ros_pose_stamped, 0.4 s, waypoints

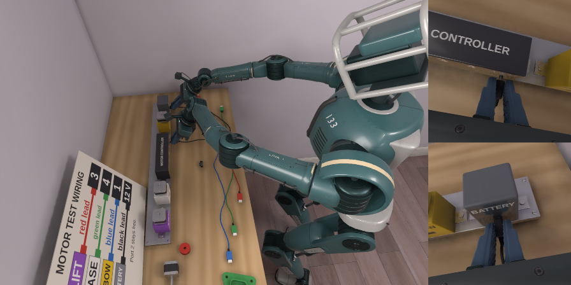R 748 -170 45, 64 32 -70, 45 -89 0, 12. L 657 19 48, 46 22 -86, 45 -89 1, 12. Base. Camera 220 655 936, 24 -59 -77, -94 -35 -2
right_pose: {position: {x: 0.7484, y: -0.1700, z: 0.0451}, orientation: {x: -0.897, y: -0.213, z: -0.377, w: 0.087}}
right_gripper: {position: 0.0117}
left_pose: {position: {x: 0.6567, y: 0.0188, z: 0.0479}, orientation: {x: -0.938, y: -0.223, z: -0.258, w: 0.056}}
left_gripper: {position: 0.0118}
base: {forward: 0.0000, left: 0.0000, turn_left: 0.000}

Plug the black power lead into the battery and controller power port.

right_pose: {position: {x: 0.7469, y: -0.1693, z: 0.0453}, orientation: {x: -0.897, y: -0.215, z: -0.375, w: 0.089}}
right_gripper: {position: 0.0000}
left_pose: {position: {x: 0.6632, y: 0.0231, z: 0.0484}, orientation: {x: -0.940, y: -0.224, z: -0.250, w: 0.053}}
left_gripper: {position: 0.0001}
base: {forward: 0.0001, left: 0.0000, turn_left: 0.000}
